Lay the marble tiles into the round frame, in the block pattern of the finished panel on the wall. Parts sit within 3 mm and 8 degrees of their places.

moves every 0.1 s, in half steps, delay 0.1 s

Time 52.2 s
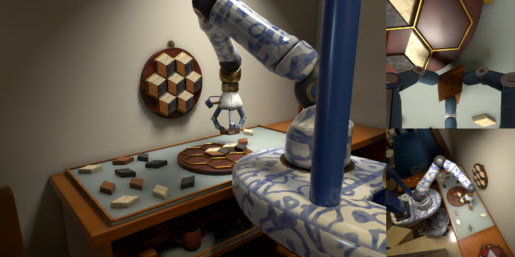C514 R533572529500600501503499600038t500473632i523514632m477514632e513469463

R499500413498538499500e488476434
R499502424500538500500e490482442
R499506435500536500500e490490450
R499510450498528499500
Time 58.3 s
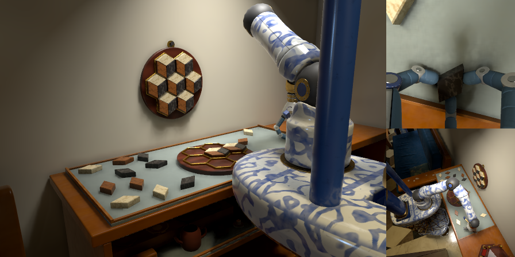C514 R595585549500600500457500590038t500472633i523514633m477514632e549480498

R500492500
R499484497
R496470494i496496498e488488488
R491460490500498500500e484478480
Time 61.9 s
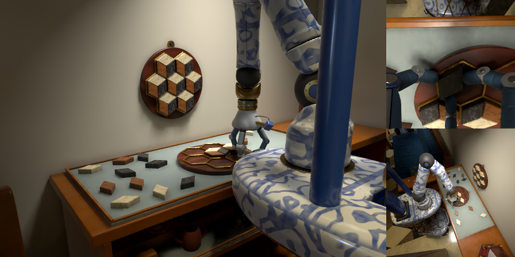C514 R541580491499600500400499493040t500471633i524514633m476515633e538446453

R503474499m497501500
hold
hold
hold
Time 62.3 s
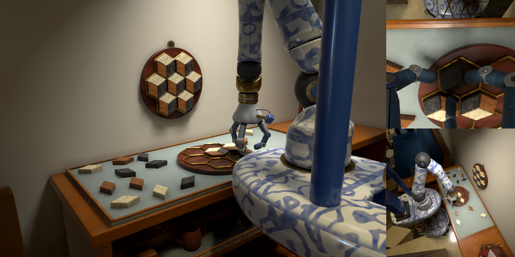C514 R541576491498600500400498493047t500468633i527516633m473516633e540444449

R514492508500508500500
R531486519500518500500e504498500
R549486529500526500500
R562488534501532498500
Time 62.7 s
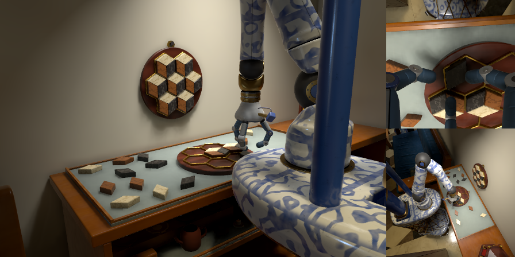C514 R544574493498600500400498499047t500468633i527516633m473516633e541444449

R570492540501536498500
R570496540501536498500
R569500537501536498500
R568500539500536500500e498518542
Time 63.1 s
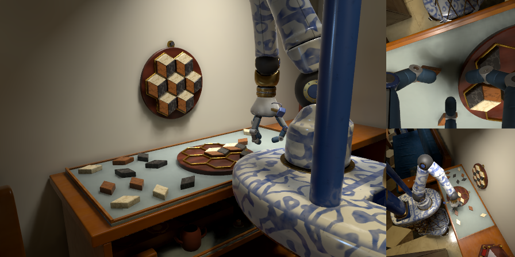C514 R558573500499600500403499524047t500468633i527516633m473516633e543445454

R570500540500534500500
R570502540501534498500
R569500537499536497500
R566500538499536497500
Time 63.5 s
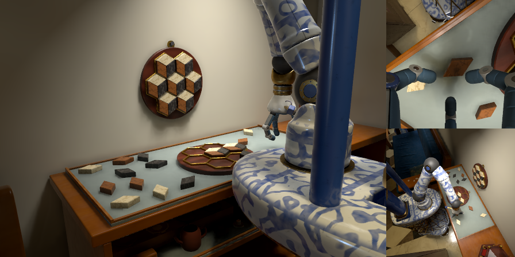C514 R573573509499600500413499549047t500468633i527516633m473516633e544449464

R562508534501534498500
R553516529500532500500e508530549
R538520522500524500500e505528541
R524520514501518498500e503522529
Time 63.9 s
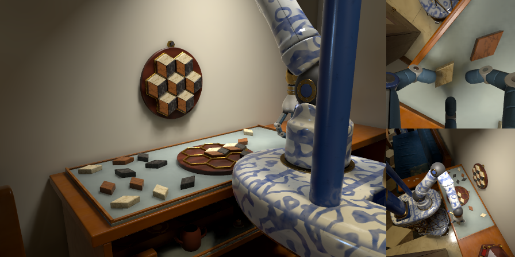C514 R587574516500600500428500570047t500468633i527516633m473516633e546455475

R512512507503510499500e503510514
R504502502
hold
hold
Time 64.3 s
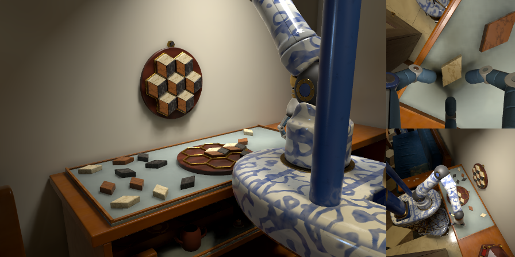C514 R590577518500600500435500576047t500468633i527516633m473516633e547458479

R497516497500494500500
R493532495500490500500
R495534496
R496528498
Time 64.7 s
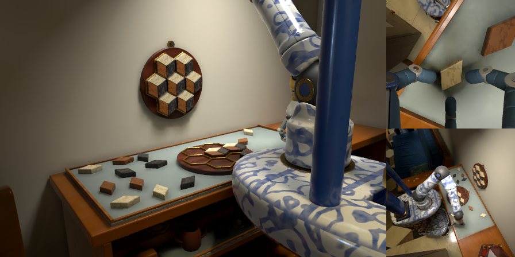C514 R589580518500600500432500573047t500468633i527516633m473516633e547459480

R500520500
R500512500
hold
hold
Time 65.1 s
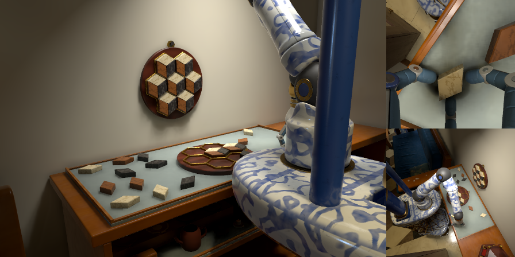C514 R589585517500600500431500573047t500468633i527516633m473516633e548461483

Rt500502500i498499500m502499500
Rt500504500i497497500m504498500
Rm505497500
Ri495497500m505497500
Rt500507499i495497499m502499499
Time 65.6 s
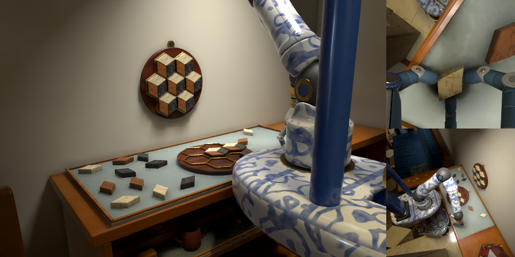C514 R589585517500600500431500573040t500472633i525514633m476514633e548461483

Rt500502499i499500499m501499499
Rt500504498i497498498m503498498
Ri496497497m505496497
Ri497497498m504497498
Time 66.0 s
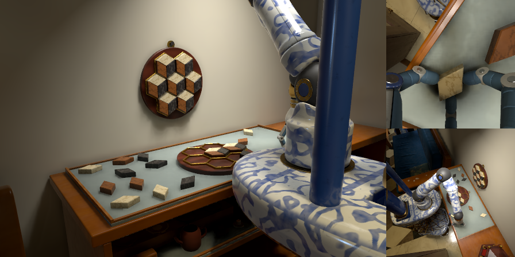C514 R589585517500600500431500573038t500473633i523514633m477514633e548461483

R500492500
R500484500
R496470498
R489460495
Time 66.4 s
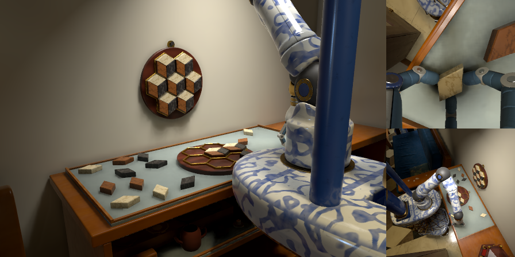C514 R589583517500600500431500573038t500473633i523514633m477514633e548460482

R472454488e474476459
R454458481498504499500i497497498m504496498e467476449
R432470472498506499500t500504498i496497498e464476442
R417484465500506500500m505496498e462478441
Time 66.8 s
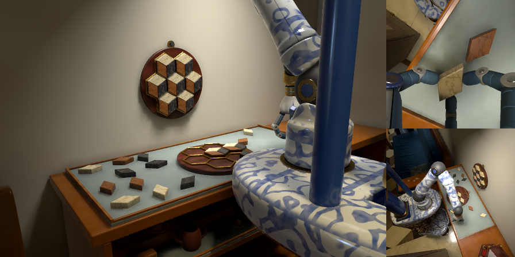C514 R581574514500600500433500574037t500473633i523514633m477514633e543455473

R409494464500506500500e461482443
R407498463499506502500e463488443
R408500462499506502500
R410500462500506500500
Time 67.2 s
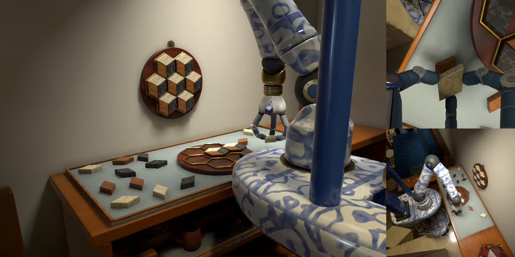C514 R562573507500600500436500577037t500473633i523514632m478514633e535451460

R408500462500506500500
R410500462499506502500
R419502466499506502500e471504455
R430506471499506502500e470508464
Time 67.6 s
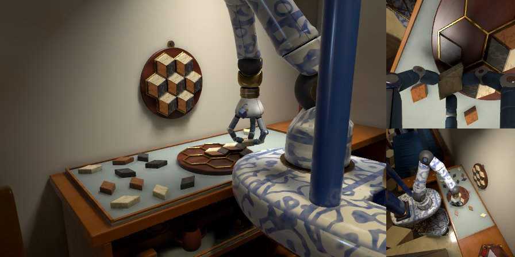C514 R543573498501600500440500580036t500473633i522514632m478514633e529449448

R448508479499504502500i498496498m503495497
R467508486499502502500
R485506494
R494502498
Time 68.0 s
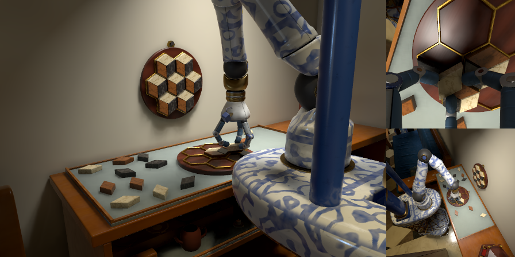C514 R533575495500600500442500581036t500473633i522513632m478514633e524451442

hold
hold
R500498500507504505500
R500500500511506509500
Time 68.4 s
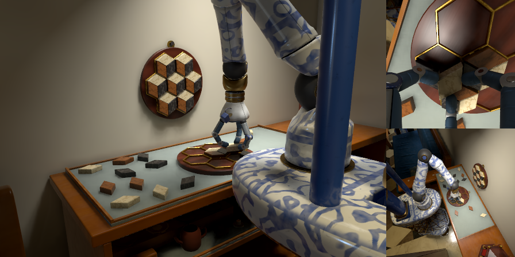C514 R532575495500600501442499582036t500472633i522513632m478514632e523451442

R503504499510504508500
R502510501
R500512500
R500512500
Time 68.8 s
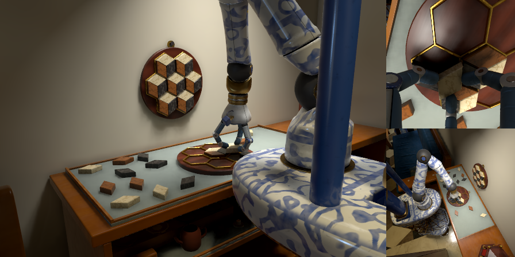C514 R532576495495600506444492583036t500472633i522513632m478514632e527448443

R504508500
R506506500t500504498i499498499m502496498
R504504502t500501500i500499500m501499500
R502504501t500499500i501500500m499500500
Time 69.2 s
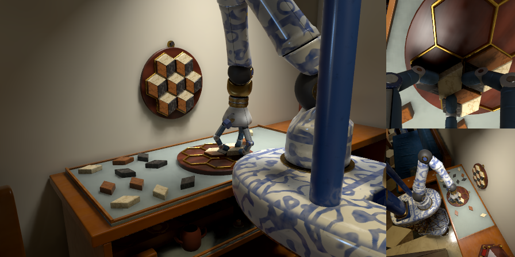C514 R533578495495600506444492583036t500473633i522513632m478514632e527449445

Rt500498500i501501500m499501500
Rt500498500i502501500m498501500
R500498500t500497500i503501500m497501500
R500494500t500497500i504502500m496502500
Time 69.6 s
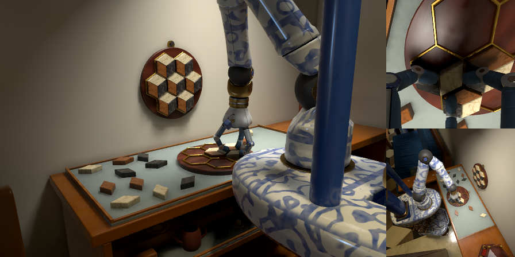C514 R533578495495600506444492583040t500471633i524514632m477515633e527449445

R500486500m496501500
R500482500
R500488500
hold
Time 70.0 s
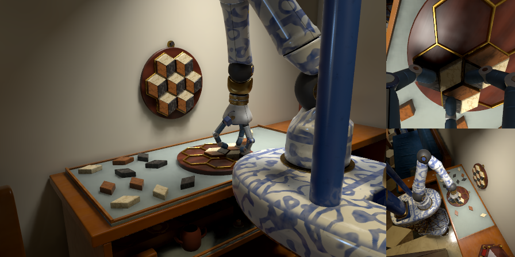C514 R533576495495600506444492583047t500468633i527516633m473516633e528448443

hold
R520492508498500499500
R543486516497498497500
R567486526497496497500e514500523
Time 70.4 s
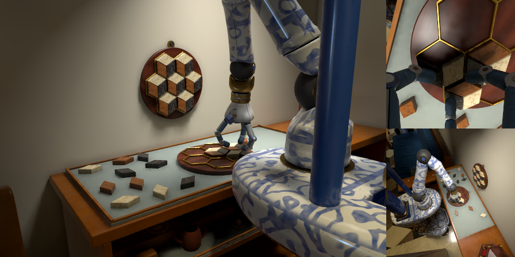C514 R536575496496600505444493583047t500468633i527516633m473516633e529448443

R582488532497496497500e517502537
R592492534495498496500e519506549
R592498534495496496500e516510554
R582508532497496497500e513516557
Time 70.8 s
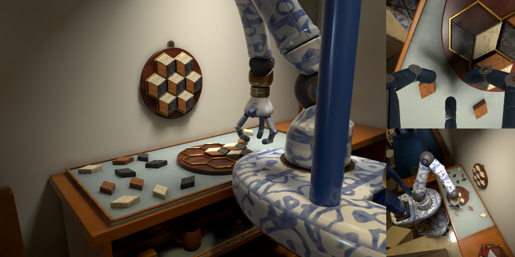C514 R554573502498600502442497581047t500468633i527516633m473516633e533448451

R569516527497498497500
R552520520497498497500
R534518512
R516512504
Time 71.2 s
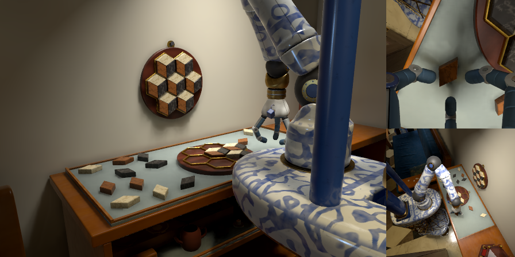C514 R567576507499600500440500580047t500468633i527516633m473516633e536452463

R504504502
R500500500501500498500
R500498500
hold
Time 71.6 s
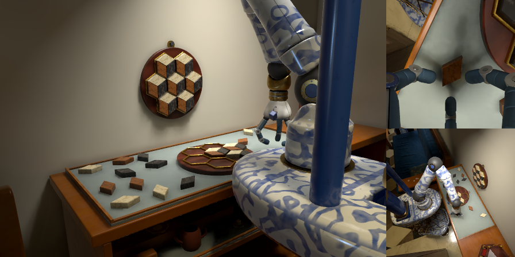C514 R569577507500600500440500580047t500468633i527516633m473516633e536453465

R500502500
R498516499500502500500
R494530498500504500500
R494534498
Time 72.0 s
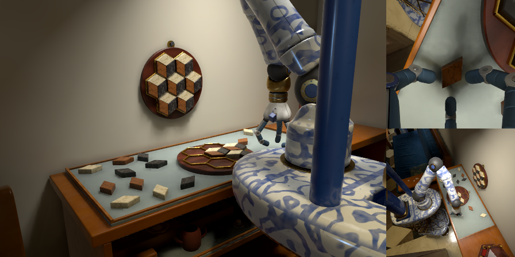C514 R568579507500600500441500580047t500468633i527516633m473516633e536453466

R499530497
R500520500
R500512500t500502500i498499500m503498500
Rt500504500i496498500m505497500
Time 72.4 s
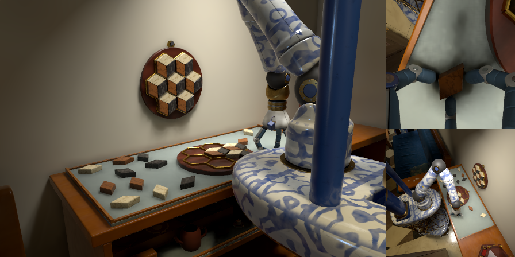C514 R568585507500600500441500581047t500468633i527516633m473516633e536456471

hold
Ri496497500m505497500
Rt500503500i496497500m501500500
Rt500503499i499499499m502499499
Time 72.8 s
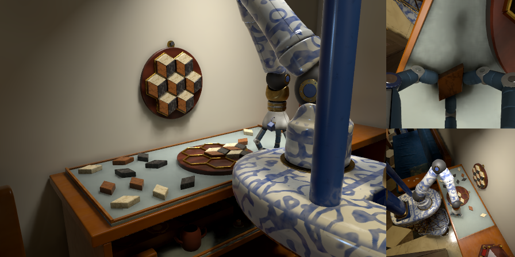C514 R568585507500600500441500581039t500471633i524514633m477514633e536457471

Rt500505498i496498498m504497497
Ri497498498
Rt500503498i498498498m503497498
R500494500
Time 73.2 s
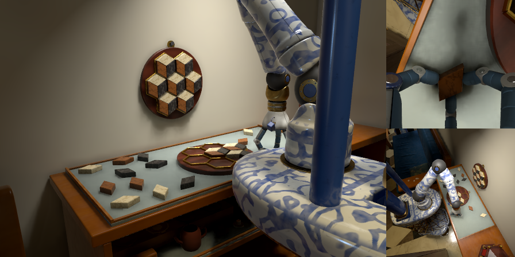C514 R568585507500600500441500581037t500473633i523514633m478513633e536457471

R500484500
R497470497
R492458494500504500500i497498499e490482461
R481454488500516500500m503497498
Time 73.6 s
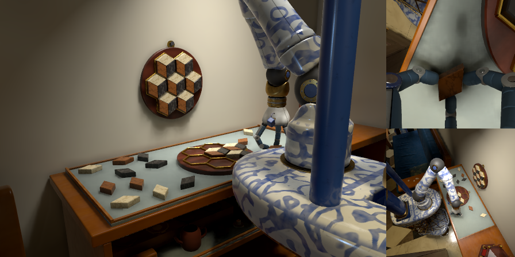C514 R567581507500600500441500581038t500472632i523514632m478513633e536455468

R467458480500532500500t500504499i497497499m504497498
R450470469500544500500i496497498
R438482461498552499500
R433492459498556499500e453504437
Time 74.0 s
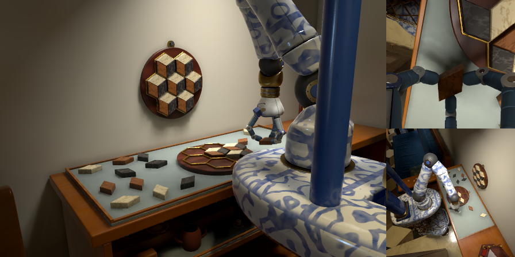C514 R559573501500600500464500593037t500473633i523514632m478513633e532450456

R433498457500556500500t500504498e453510437
R433500457499556502500e460510436
R435502458499556502500e464512435
R440504462500554500500e464516440
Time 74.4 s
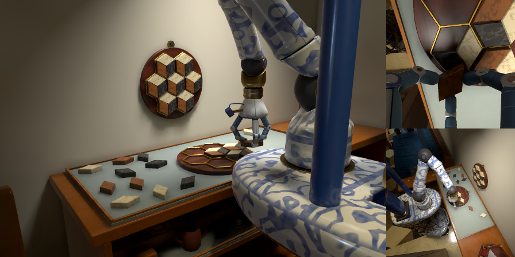C514 R545573492500600500506500600037t500473633i523514632m478513633e522452442

R447508465500550500500e467518449
R462508476499540502500e475516466
R476508484499528502500
R490506494499514502500
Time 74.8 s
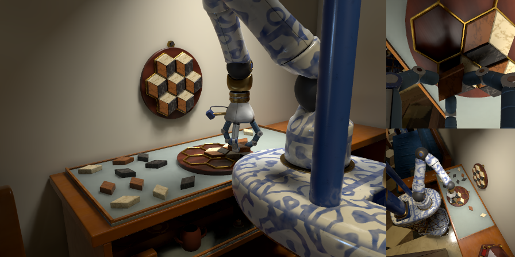C514 R535574486500600500539500592037t500473633i523514632m478513633e515456430

R496502498
hold
hold
R501506498500502500500
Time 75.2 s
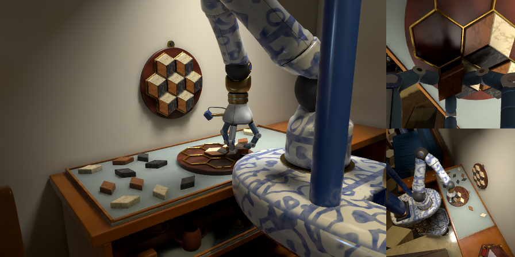C514 R534575485500600500542500591037t500473633i523514632m478513633e514456430

R501514498498504499500
R500516500
R500514500
R501510503
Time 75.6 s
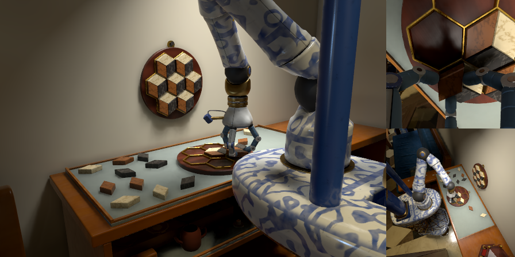C514 R534577485500600499543501590037t500473633i523514632m478513633e513458431

R502508505t500503499i497497499m503497499
R502506505t500501500i499499500m501499500
Rt500499500i501500500m499500500
Rt500499500i501501500m499501500
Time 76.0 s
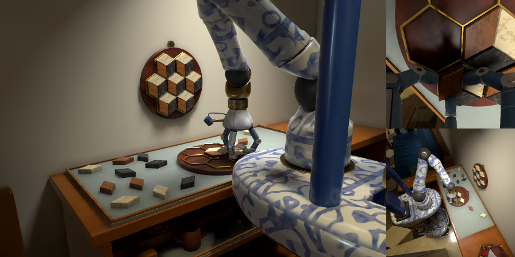C514 R534579486500600499543501590038t500472633i523514633m478513633e512459434

Rt500498500i502501500m498501500
R500498500t500497500i503502500m497502500
R500494500t500497500i503502500m496502500
R500486500
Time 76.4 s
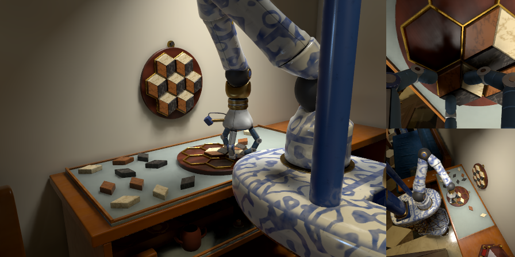C514 R534579486500600499543501590043t500470633i525515633m475515633e512459434

R500478500
R500484500i501500500
hold
hold
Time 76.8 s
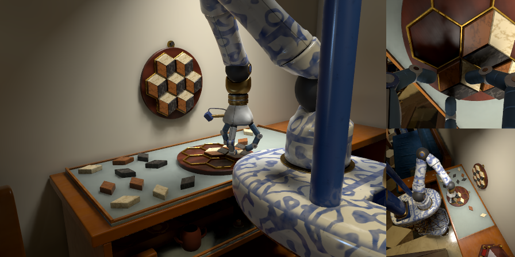C514 R534576486500600499543501590046t500469633i527516632m473516633e514457431

hold
R477494497500494500500
R450488495500488500500
R421484491500482500500e487510453
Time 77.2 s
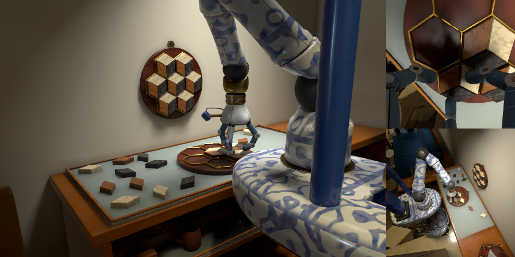C514 R531575486500600499541501591047t500469633i527516633m473516633e513457430

R402486492500478500500
R391492491500476500500
R392498490499476502500
R392500490499476502500e479526478
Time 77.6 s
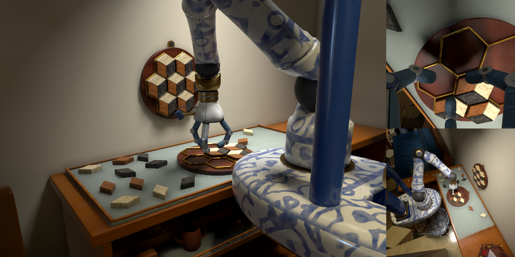C514 R510573484501600499525500597047t500469633i527516633m473516633e510460421

R392500490499476502500e475530481
R389500491499476502500e475530487
R391500491499476502500e476530494
R391502491499476502500e477532499
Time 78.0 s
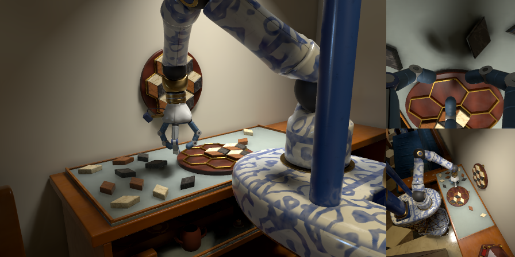C514 R486572483502600499508501600047t500469633i527516633m473516633e505467416

R391502491501476503500e474534504
R391500491500476504500e473538508
R393500492498476504500
R391502491499474502500
